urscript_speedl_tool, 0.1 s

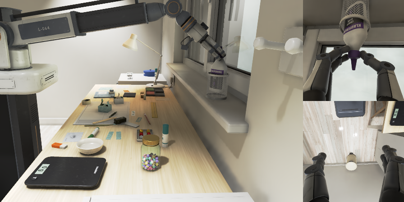R -677 35 554, 0 100 0, 100 0 6, 126, tips 0 -75 146, 12 74 147, -12 74 147. L 260 72 939, 74 67 -5, 7 0 100, 21, tips 0 22 145, 12 -15 147, -12 -17 147. Camera 1191, 1 27 96, 100 -2 0

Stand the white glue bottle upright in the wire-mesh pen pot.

speedl(in_tool([0.000, 0.000, 0.000, 0.00, 0.00, 0.00]), a=5) # right
rq_move(0) # right
set_thumb([0.000, 0.000, 0.000]) # right
set_index([0.000, 0.000, 0.000]) # right
set_middle([0.000, 0.000, 0.000]) # right
speedl(in_tool([0.033, 0.003, 0.038, 0.00, 0.00, 0.00]), a=5) # left
rq_move(243) # left
set_thumb([0.000, 0.000, 0.000]) # left
set_index([0.000, 0.000, 0.000]) # left
set_middle([0.000, 0.000, 0.000]) # left
